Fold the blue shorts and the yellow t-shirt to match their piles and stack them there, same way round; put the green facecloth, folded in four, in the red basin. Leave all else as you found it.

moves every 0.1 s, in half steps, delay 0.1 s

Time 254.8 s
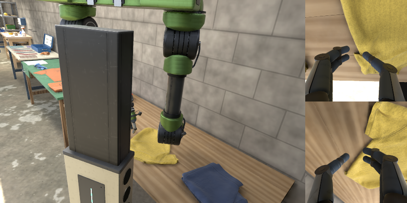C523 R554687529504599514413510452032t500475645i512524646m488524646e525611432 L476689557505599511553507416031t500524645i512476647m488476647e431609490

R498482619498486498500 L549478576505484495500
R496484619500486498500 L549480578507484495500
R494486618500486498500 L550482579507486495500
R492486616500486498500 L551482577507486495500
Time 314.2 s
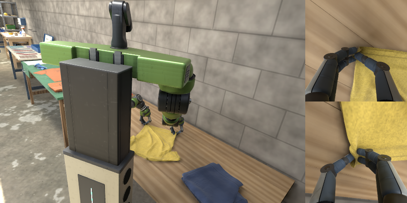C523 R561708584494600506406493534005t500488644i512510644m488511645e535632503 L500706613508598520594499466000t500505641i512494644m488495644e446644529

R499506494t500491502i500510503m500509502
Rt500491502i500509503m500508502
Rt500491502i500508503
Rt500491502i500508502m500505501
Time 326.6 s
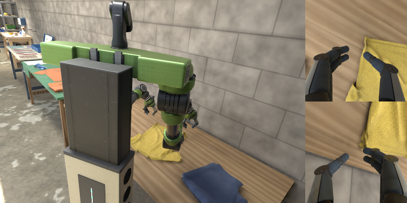C523 R582680566510596526403504524034t500474645i512525646m488525646e537654477 L509680613513594531589503455034t500526645i512475646m488475647e449644527

L495494495500498500500
hold
hold
hold
L498496498
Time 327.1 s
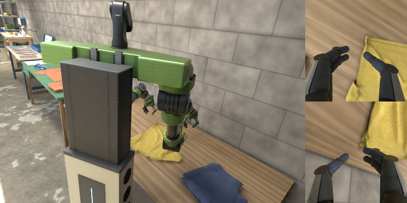C523 R582679565510596526402505521034t500474645i512525646m488525646e537654476 L508679612512594531590503456034t500526645i512475646m488475647e448645526

R498488498e502488502 L498488498e501486504
R498472498e502472502 L498472500e501470504
R498452498e501454504 L498452500e501452504
R498436498e501442504 L498436498e501442504
R498430498e503438507 L498428498e503436505
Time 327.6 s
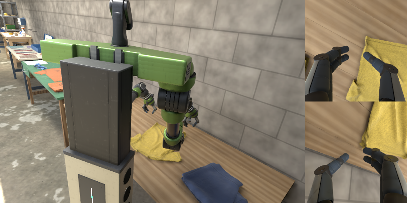C523 R582676565510596526402505521034t500474645i512525646m488525646e537652476 L508676612512594531590503456034t500526645i512475646m488475647e448642526

R500432498e501438506 L500432498e503436505
R500444498e502440502 L500444498e502438502
R500462498e500452500 L500464498e500450500
hold
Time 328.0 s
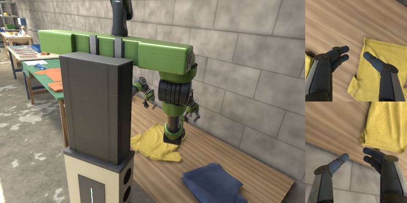C523 R582665565510596526402505521034t500474645i512525646m488525646e537642476 L508665612512594532590503456034t500526645i512475646m488475647e448633526

hold
hold
hold
R489500494500496500500 L491498495500498500500
R478500488498490498500 L483500491498494498500
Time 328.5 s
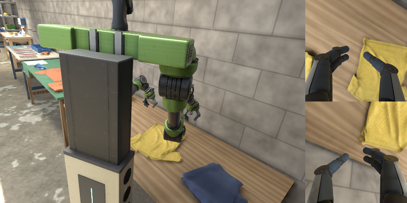C523 R582663565510596526402505521034t500474645i512525646m488525646e537639475 L508664612512594531590503456034t500526645i512475646m488475647e448629526

R459504479496484497500 L468502485496490497500
R442506471495478495500 L456504481492484497500
R423508462493472495500 L441508475490480496500
R408512453491466495500 L430512471488474496500
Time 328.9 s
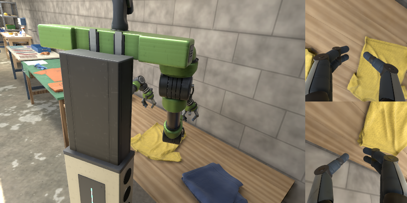C523 R577664563510596525401506515034t500474645i512525646m488525646e535641472 L504664611512595530592501460034t500526645i512475646m488475647e446631524

R393514447489460494500 L418514467489470494500
R384516441487454494500 L413516462487468494500
R376516438487452494500 L407516461487466494500
R372518436487450494500 L405518459486464496500
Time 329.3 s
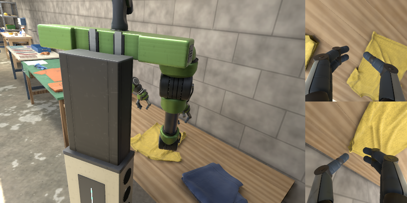C523 R565666557509597522400509498034t500474645i512525646m488525646e529645463 L494666607510596527596498471034t500526645i512475646m488475647e440637518

R372518436487450494500 L403518459486464498500
R372518436487450494500 L403518459486464498500
R374518436488450496500 L403518459486464498500
R372518436488450498500 L403518459486464498500
